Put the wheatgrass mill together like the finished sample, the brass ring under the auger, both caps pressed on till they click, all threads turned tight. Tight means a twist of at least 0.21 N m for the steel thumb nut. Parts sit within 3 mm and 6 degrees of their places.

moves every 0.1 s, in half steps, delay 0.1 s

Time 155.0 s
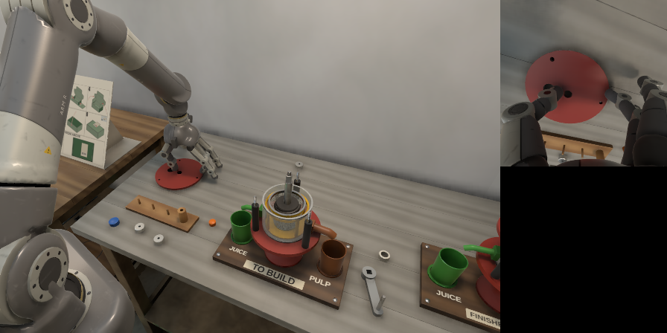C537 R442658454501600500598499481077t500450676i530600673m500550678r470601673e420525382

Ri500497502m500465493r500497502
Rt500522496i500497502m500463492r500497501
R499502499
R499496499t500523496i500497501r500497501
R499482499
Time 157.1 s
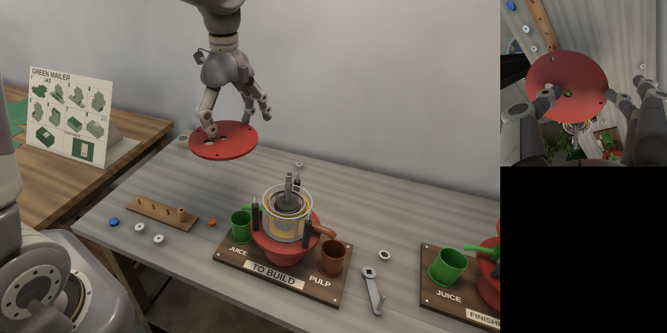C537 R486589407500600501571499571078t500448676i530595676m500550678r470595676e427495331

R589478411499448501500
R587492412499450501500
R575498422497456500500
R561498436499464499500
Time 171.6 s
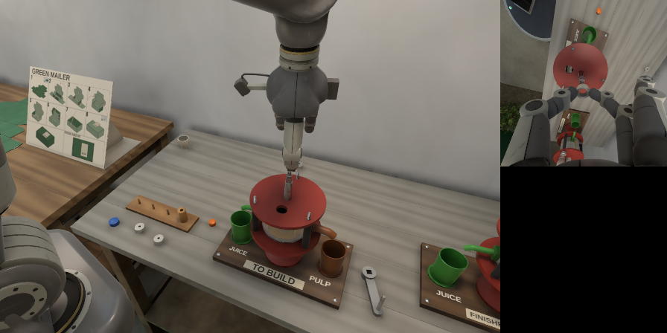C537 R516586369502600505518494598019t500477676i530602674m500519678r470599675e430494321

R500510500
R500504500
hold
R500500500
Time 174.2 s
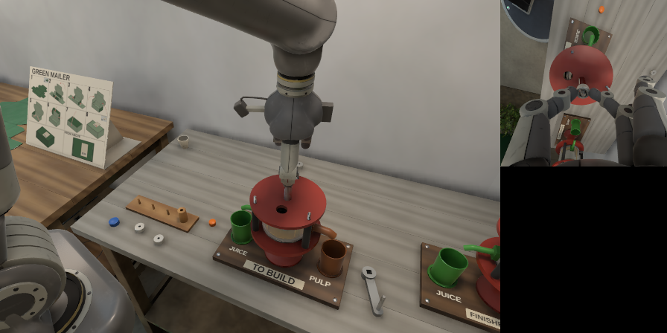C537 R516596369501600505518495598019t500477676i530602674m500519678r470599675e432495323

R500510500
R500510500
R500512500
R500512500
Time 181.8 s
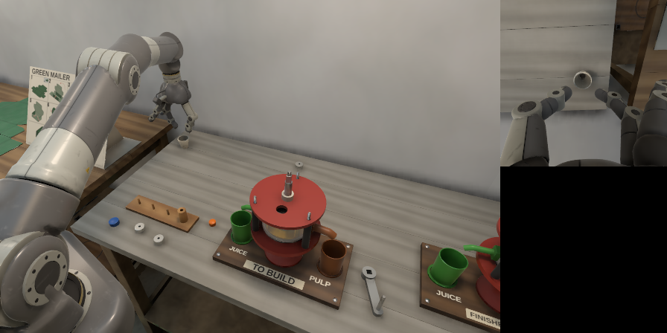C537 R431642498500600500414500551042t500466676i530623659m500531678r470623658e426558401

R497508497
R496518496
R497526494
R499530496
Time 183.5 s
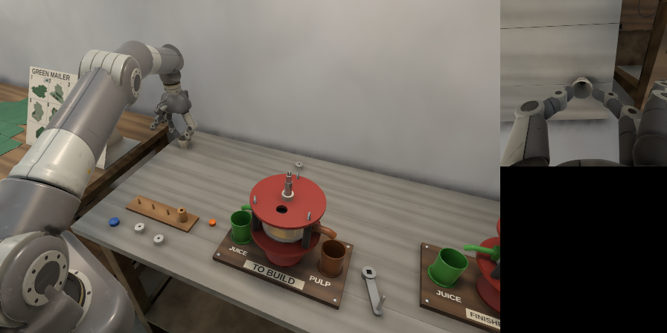C537 R430651497500600500414500551030t500472675i530621660m500525678r470623658e426559401

Rt500504500m500496500
Rt500504500m500495500
Rt500504500m500495500
Rt500504500m500495500
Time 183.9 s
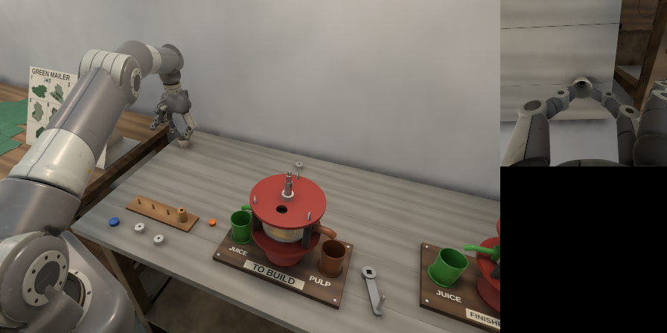C537 R430651497500600500414500551020t500476675i530621660m500520678r470623658e426559401

Rt500499500m500495500
Rt500502499m500496498r500501499
Rt500506498i500500499m500491496r500498502
Rt500510497i500496504m500486494r500494505
Ri500493506r500491507
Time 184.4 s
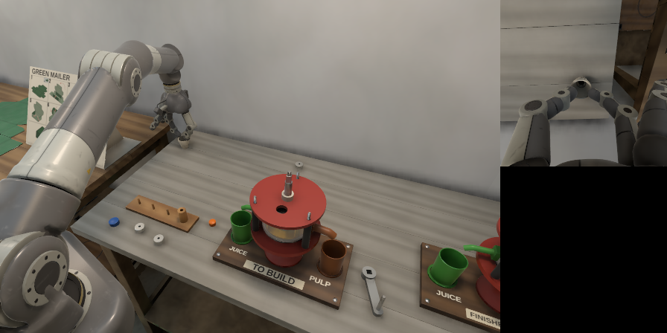C537 R430651497500600500414500551019t500476676i530621661m500518678r470623659e426559401

Ri500493505r500491507
Ri500493505r500494504
Ri500493505r500497502
Ri500493505
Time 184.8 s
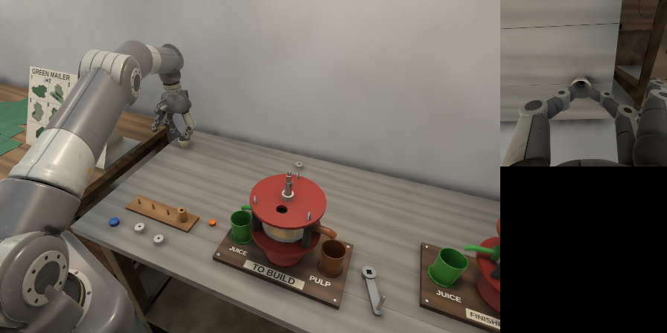C537 R430651497500600500414500551019t500476676i530612667m500518678r470609670e426559401

hold
R500500500i500499500
R500494500
R501480499
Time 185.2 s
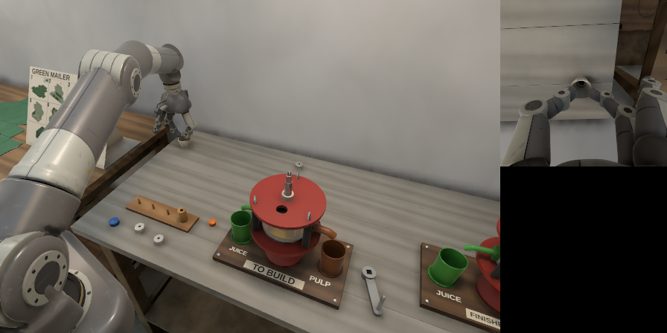C537 R430651497500600500414500551019t500476676i530605672m500518678r470606672e426559401

R504452496
R510424487
R520406466
R532400445
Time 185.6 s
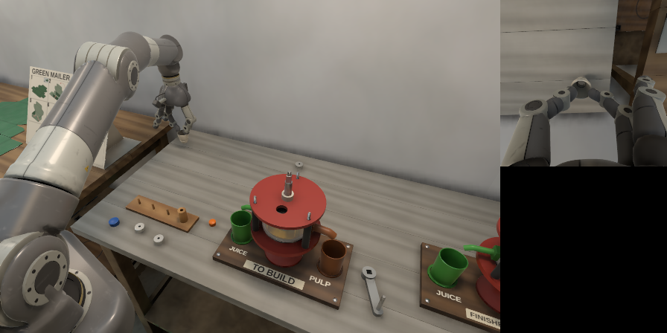C537 R431641496500600500414500551019t500476676i530602674m500518678r470606672e426553399

R542400429
R549408419
R551412415
R551412412
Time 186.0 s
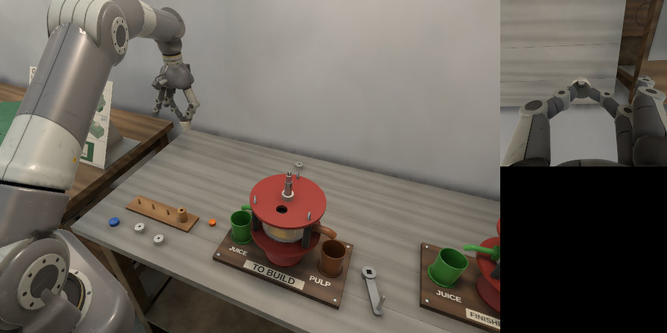C537 R440620482500600501414500551019t500476676i530601674m500518678r470606672e431530385

R552412411
R551414412
R552414414
R552414414
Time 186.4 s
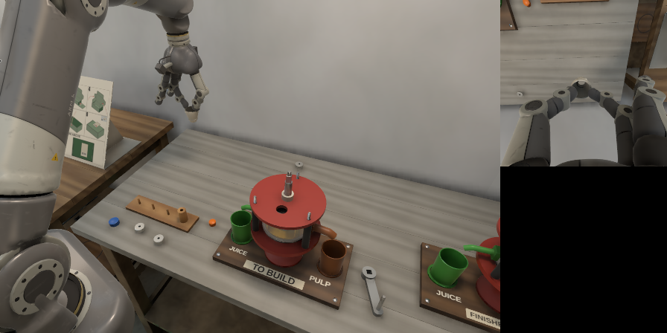C537 R451601462500600501414500551019t500476676i530601674m500518678r470606672e434513366

R553416412
R553422409
R558440402
R561462397
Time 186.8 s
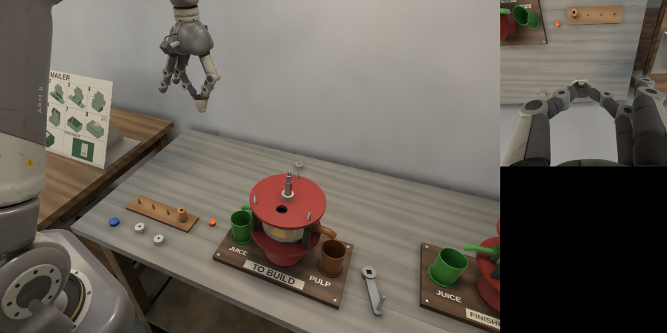C537 R464581440500600501414500551019t500476676i530601674m500518678r470606672e432500344

R565482395
R566494394
R565500392
R563500394
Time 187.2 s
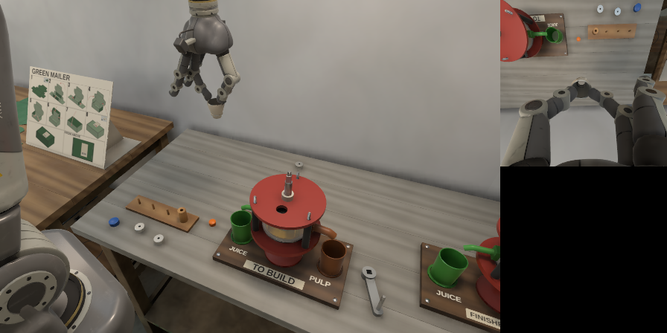C537 R478578417500600501414500551019t500476676i530601674m500518678r470606672e428495330

R563500394
R563500394
R563500394
R562498395
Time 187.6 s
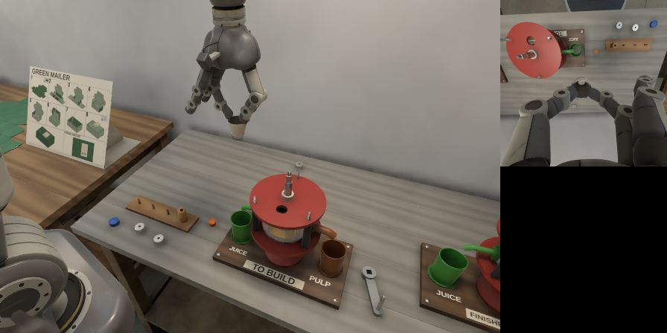C537 R490578396500600501414500551019t500476676i530601674m500518678r470606672e426494322

R563500397
R562500398
R553506409
R542514426
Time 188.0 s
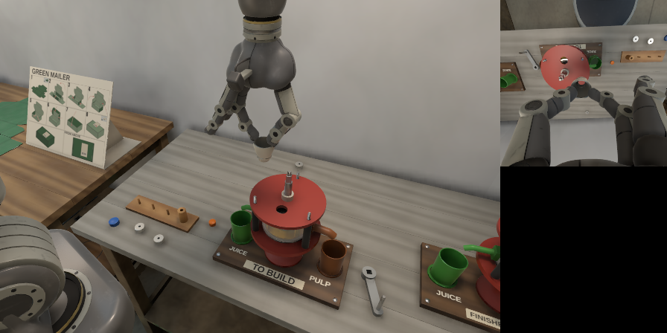C537 R504578373500600501414500551019t500476676i530601674m500518678r470606672e424493317

R528532455
R515548479
R506558491
R501554496
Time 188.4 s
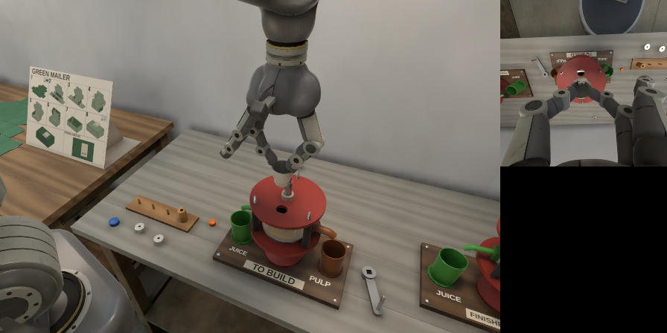C537 R511585362500600500414500551019t500476676i530601674m500518678r470606672e426493317

R500538500
R499520501
R499506501
hold
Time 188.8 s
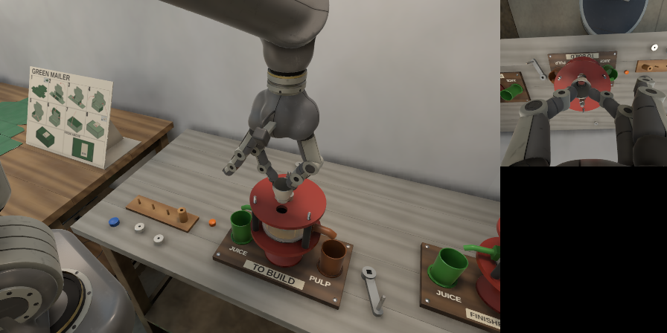C537 R511593362500600500414500551019t500476676i530601674m500518678r470606672e428493318

hold
R500502500
R500504500
R500506500
R500508500
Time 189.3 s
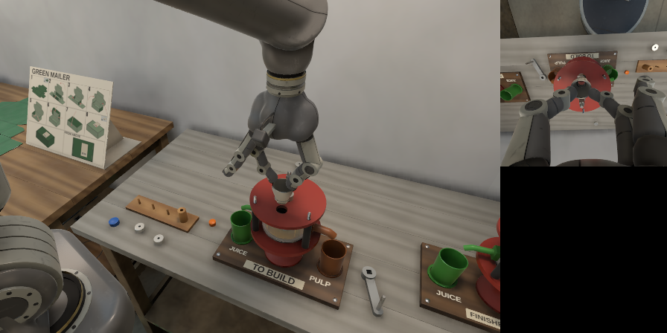C537 R511594362500600500414500551019t500476676i530601674m500518678r470606672e428493318

R500508500
R500508500
R500510500
R500510500
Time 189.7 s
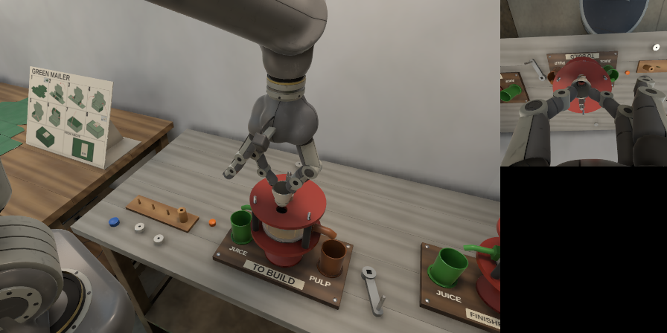C537 R511596362500600500414500551019t500476676i530601674m500518678r470606672e428494318

R500508500
R500508500
R500510500
R500510500
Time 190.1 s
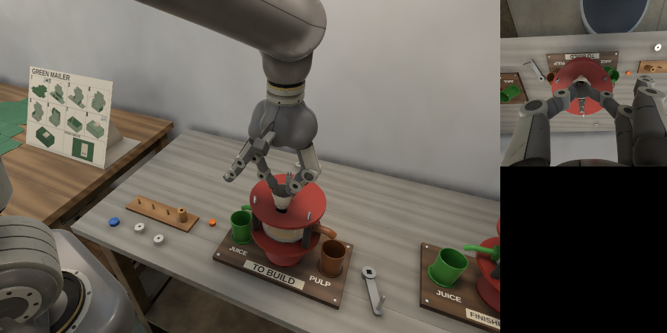C537 R511598362500600500414500551019t500476676i530601674m500518678r470606672e429494319

R500508500
R500506500
R500506500
R500504500
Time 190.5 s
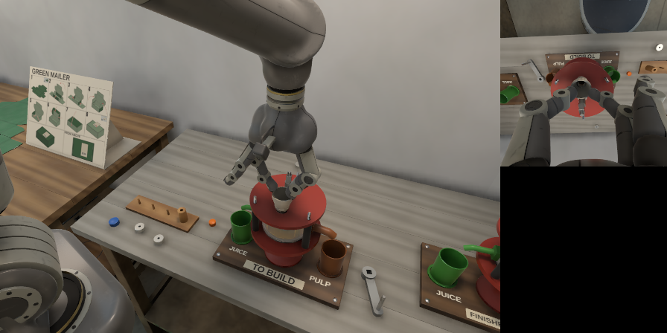C537 R511600362500600500414500551019t500476676i530601674m500518678r470606672e430494319

R500504500
R500506500
R500506500
R500504500
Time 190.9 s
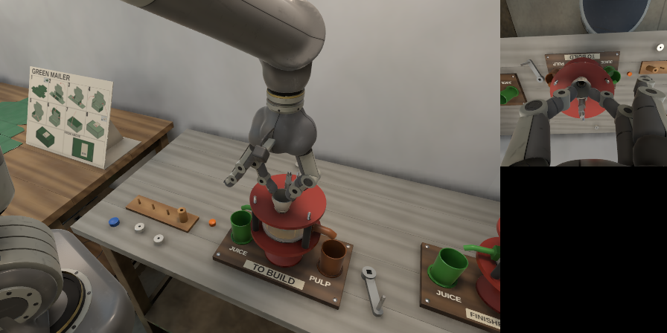C537 R511601362500600500414500551019t500476676i530601674m500518678r470606672e430494319

R500502500
hold
hold
Rt500509497i500503498m500488495r500505497
Rt500502499i500513491m500497498r500505496
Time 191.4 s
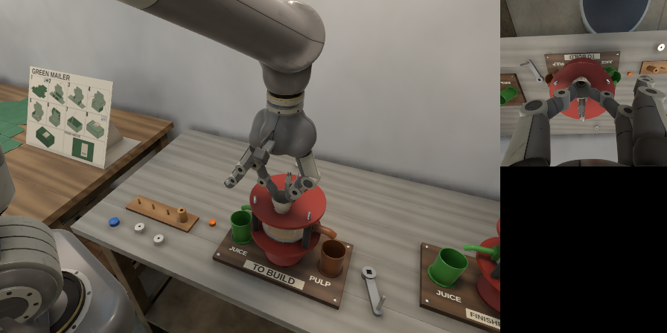C537 R511602362500600500414500551019t500476676i530601674m500518678r470607671e430494320

Rt500496500i500521485m500507500r500511492
Rt500493500i500519486m500510500
Rt500493500i500512491m500511501r500511492
Ri500506494m500506500r500507494
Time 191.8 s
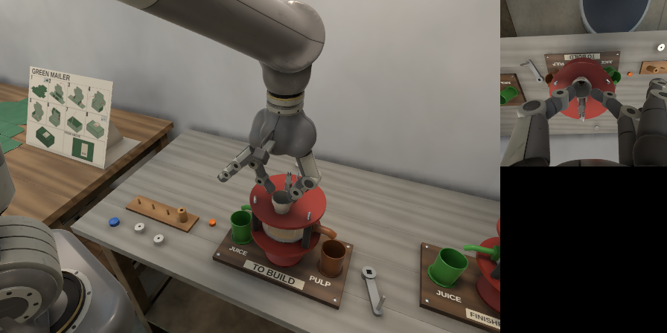C537 R511602362500600500414500551030t500472676i530618663m500525678r470617664e430494320

Rt500498500i500505495m500502500r500505495
Rr500505496
Ri500503497
Ri500503497
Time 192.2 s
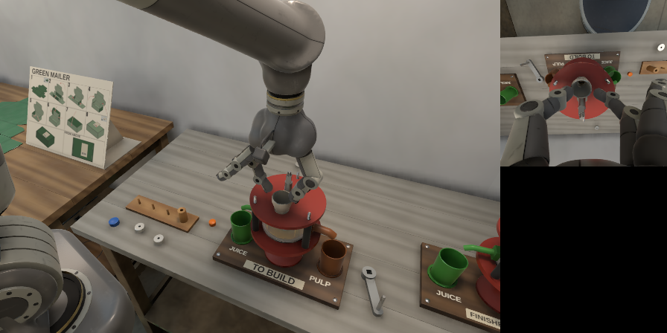C537 R511602362500600500414500551036t500469676i530619662m500529678r470620661e430494320

Ri500503497r500505496
Ri500506494
Rr500502498
R500494500
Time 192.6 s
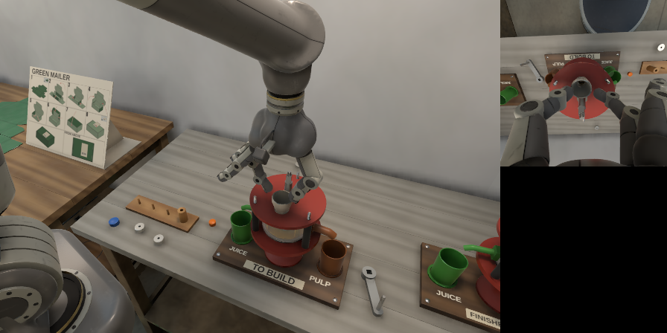C537 R511602362500600500414500551036t500469676i530618663m500529678r470625657e430494320

R500484500
R500478500
R497476500
R484482504t500498500m500501500
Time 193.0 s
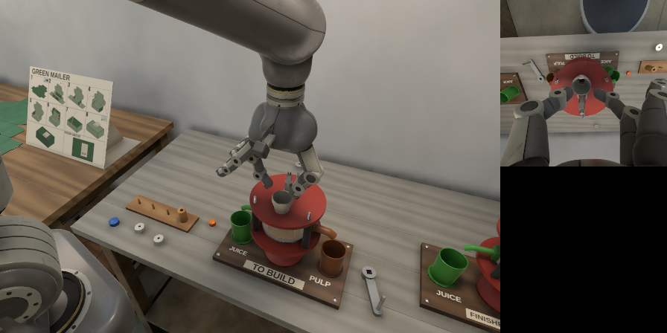C537 R511598362500600500414500551036t500469676i530619662m500529678r470625657e429494319

R466492511499498501500
R439500521497496503500t500499500
R414500530497494503500m500501500
R395500534497494503500
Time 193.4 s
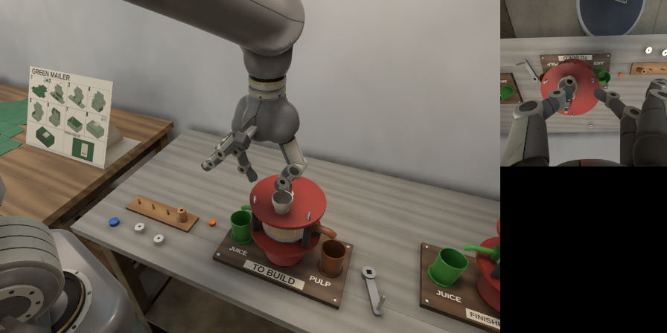C537 R498596366499600499412500548038t500468676i530619662m500530678r470625657e422493315

R387500537499494504500
R387510540499494504500
R387522540499494504500
R388540539497494506500
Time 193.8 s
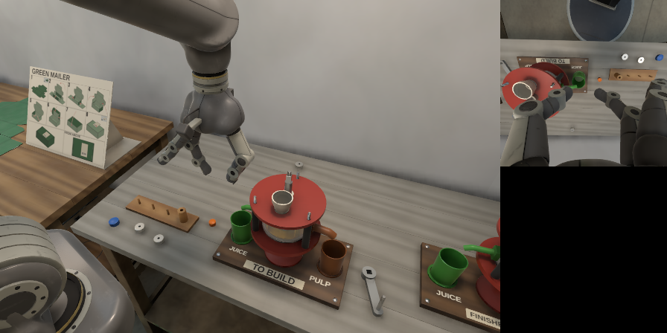C537 R476598374498600497411499545039t500468676i530619662m500530678r470625657e414492311

R393556537497494506500
R397570536499494504500
R401576534499496504500
R401578534500496506500
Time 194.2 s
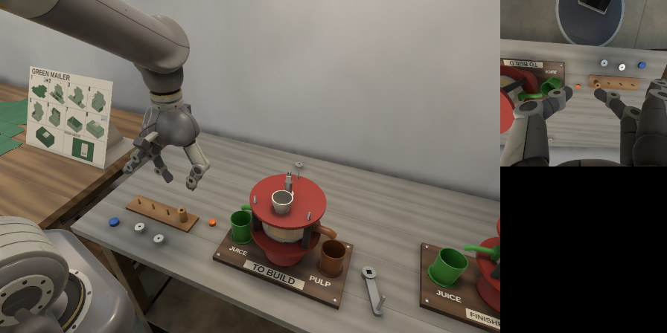C537 R450613382495600494409498541039t500468676i530619662m500530678r470625657e413492312

R403578536500494506500
R403578533500494503500
R403580533500494503500
R412584531501496504500
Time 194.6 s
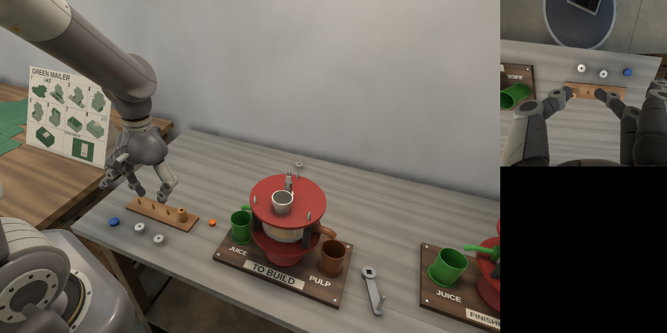C537 R431628389494600493407497537039t500468676i530619662m500530678r470625657e417493321

R429588526501496504500
R452580517
R477566509
R494548503501500501500
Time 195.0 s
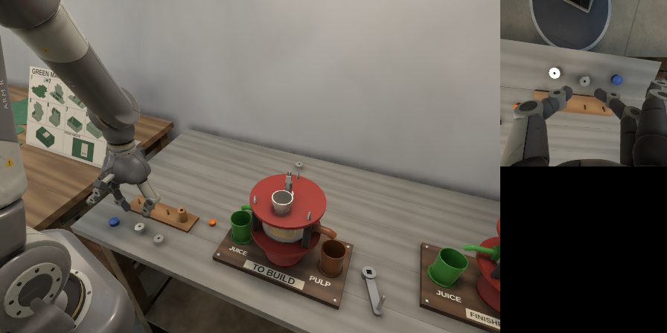C537 R417646393493599492406496535039t500468676i530619662m500530678r470625657e424497339

R501526501
R501510501
R500504500
hold
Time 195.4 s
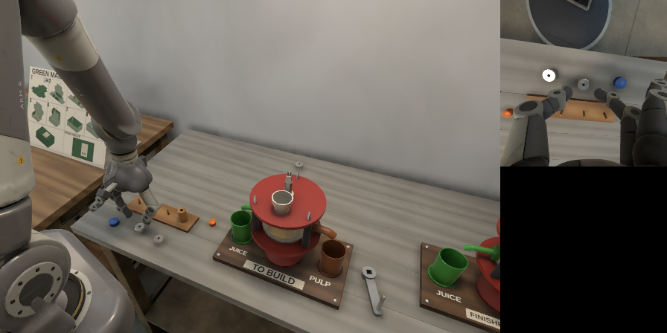C537 R417651393492599492407496535039t500468676i530619662m500530678r470625657e426500345

hold
hold
R499502499
R499508499
R497518497
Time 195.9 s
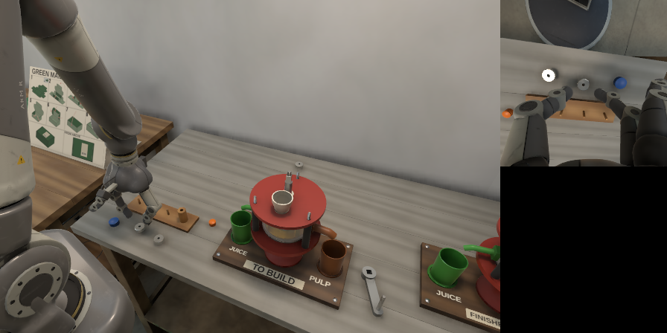C537 R417652393492599492406495535039t500468676i530619662m500530678r470625657e426500346

R496528496
R497530497
R499528499
R500520500
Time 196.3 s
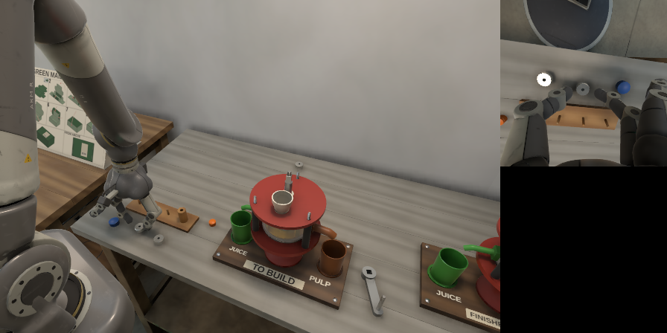C537 R416658393492599492406495535039t500468676i530619662m500530678r470625657e428503352

R500512500
hold
hold
R500500500t500504500m500496500
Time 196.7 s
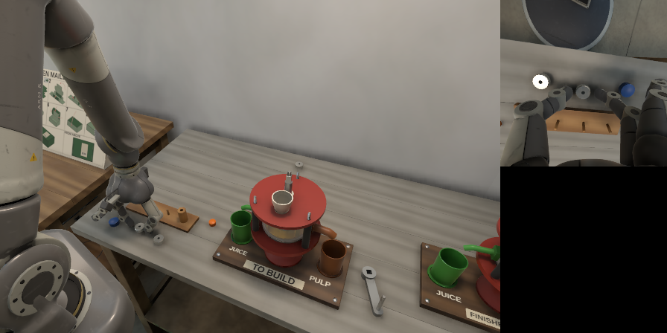C537 R416660393492599492406495535039t500468676i530619662m500530678r470625657e428504353

Rt500512500m500488500
Rt500512500
Rt500502499m500498499
Rt500503498i500504496m500495497r500497503
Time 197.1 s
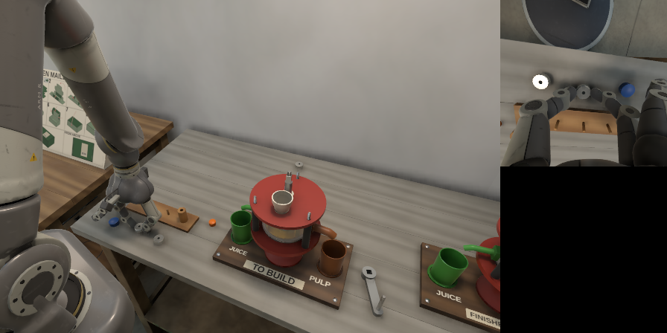C537 R416660393492599492406495535024t500476676i530619662m500523679r470625657e428504353

Rt500505498i500499500m500490496r500493506
Rt500507498i500496503m500489497r500493506
Ri500495504r500492506
Rt500507498i500497502r500492506
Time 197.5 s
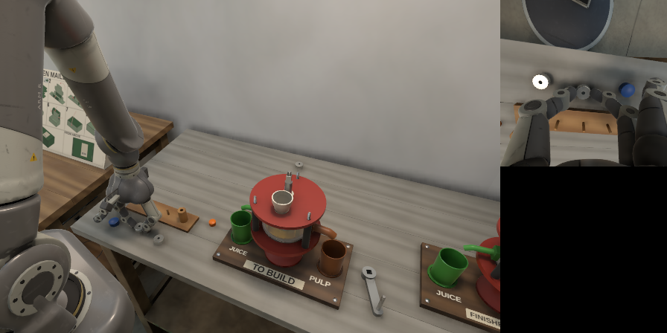C537 R416660393492599492406495535023t500476676i530611668m500521677r470617663e428504353

Rt500508498i500498501m500490497r500492506
Ri500498501r500492505
Rt500507498i500495503m500489497r500492505
R500492500i500494504r500492505
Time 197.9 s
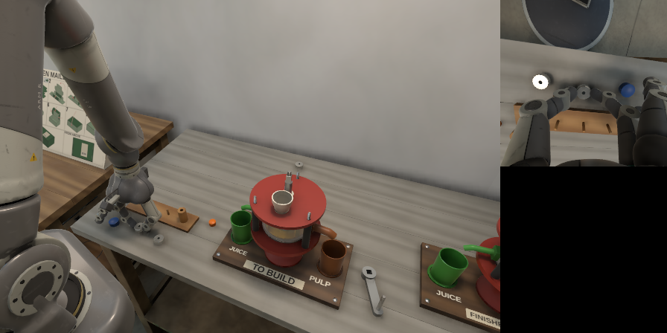C537 R416660393492599492406495535022t500476676i530608670m500522678r470607670e428504353

R501478499i500494503m500489496r500492505
R507452499
R517424500
R540406497i500495502r500499500
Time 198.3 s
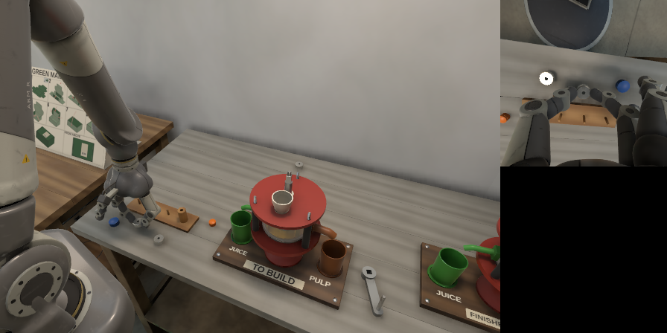C537 R418650393492599493406495535022t500476676i530602673m500522678r470600675e426499343

R564400496499502501500
R585404494i500494503
R596410494500502500500i500496502r500498501
R602412494499504499500
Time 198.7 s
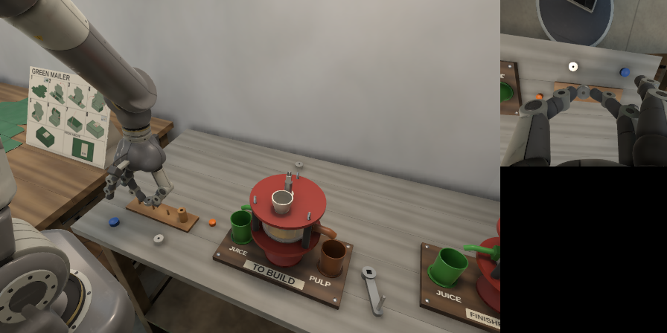C537 R435629392492599494407494536022t500476676i530596676m500522678r470599675e421494326

R605412494
R605414494497502500500
R606416493
R610422494499504499500
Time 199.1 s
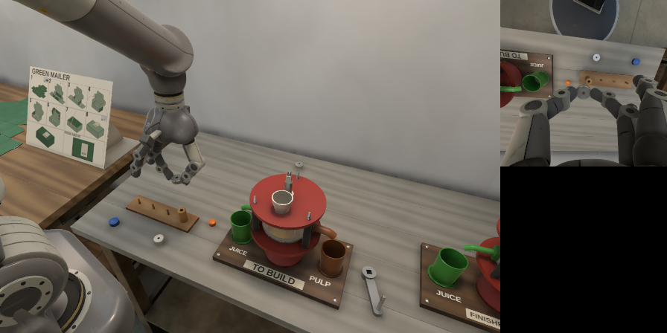C537 R457610390491599493408494538022t500476676i530595676m500522678r470597676e420493320

R615432493
R622456491499502499500
R627478491499504499500
R629494493
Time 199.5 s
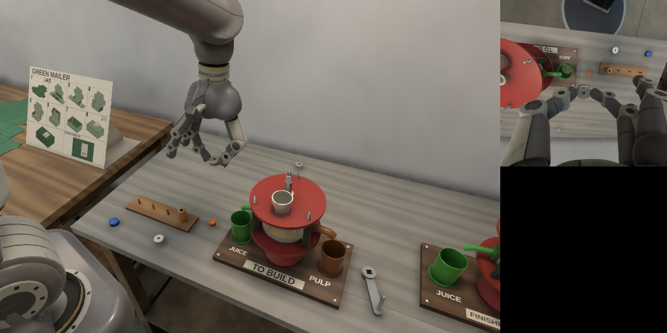C537 R483599389491599493409494540022t500476676i530595676m500522678r470597676e429494324

R627500491499502499500
R624502491499504499500
R622502491
R606502493
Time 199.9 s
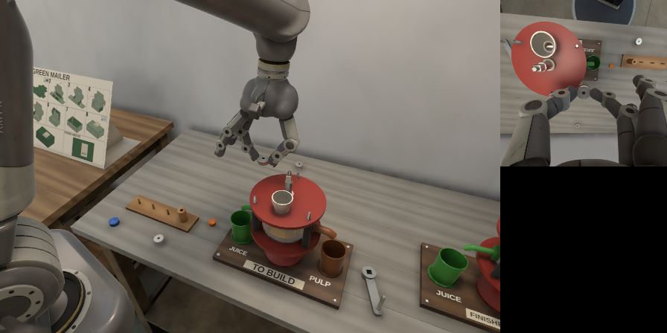C537 R510599387491599493410494542022t500476676i530595676m500522678r470597676e444500332

R585500494501502499500
R552502496
R527506499e510508513
R508512500
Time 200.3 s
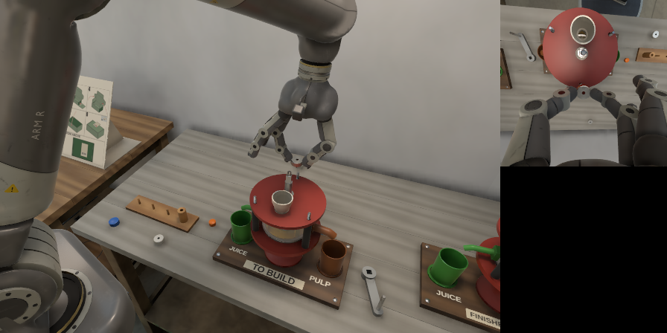C537 R524600386490599493410494543022t500476676i530595676m500522678r470597676e452504336

R500514503
R500510500
hold
hold
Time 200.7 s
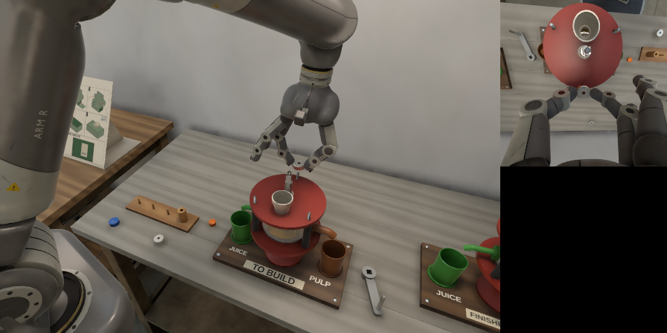C537 R524602386491599493410495543022t500476676i530595676m500522678r470597676e453504337

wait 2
R500502500
R500504500
R501506499
R501506499
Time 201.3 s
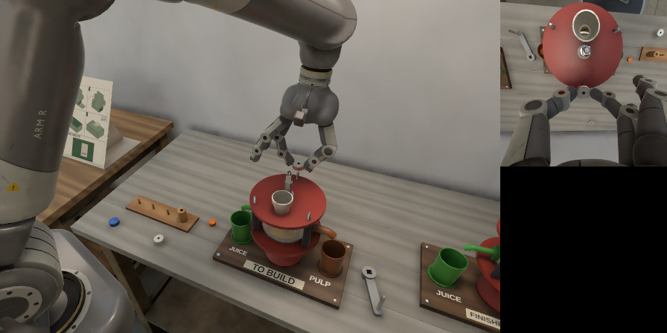C537 R524603386491599493410495543022t500476676i530595676m500522678r470597676e453504337

R500506500
R500506500
R500506500
R499506499
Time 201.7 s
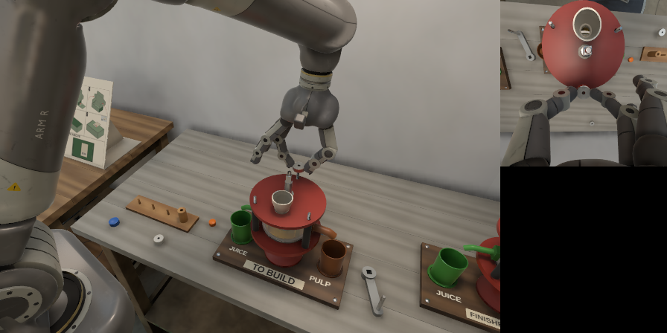C537 R524604386491599493410495543022t500476676i530595676m500522678r470597676e453505337

R499506499
R500504500
R500504500
R500506500
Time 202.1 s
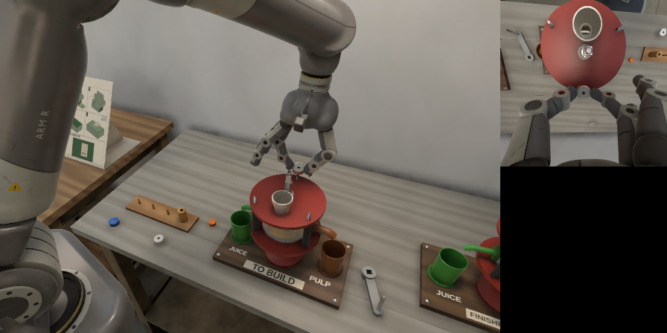C537 R524605386491599493410495543022t500476676i530595676m500522678r470597676e453505337

R500508500
R500508500
R500508500
R500508500
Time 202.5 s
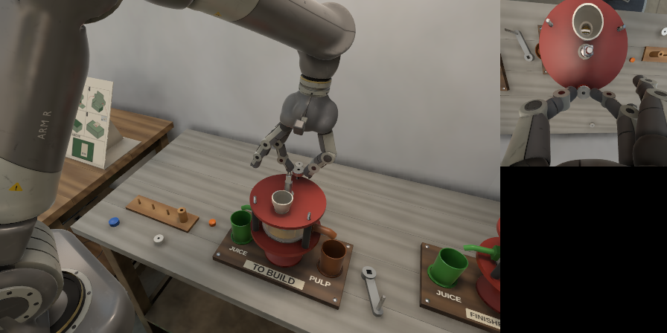C537 R524607386491599493410495543022t500476676i530595676m500522678r470597676e454505337

hold
hold
hold
R500500500t500503499m500494498r500499500
